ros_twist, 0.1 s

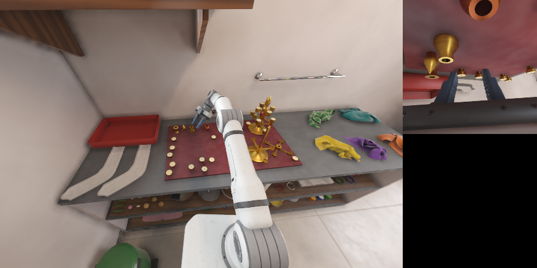R 698 210 91, -47 53 -71, -75 -66 1, 41. Base. Camera 6 152 691, 71 2 -70, 3 -100 0

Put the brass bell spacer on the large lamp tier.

twist: {linear: {x: 0.060, y: 0.078, z: -0.029}, angular: {x: 0.00, y: -0.02, z: -0.48}}
gripper: {position: 0.041}
cmd_vel: {linear: {x: 0.000, y: 0.000}, angular: {z: 0.00}}
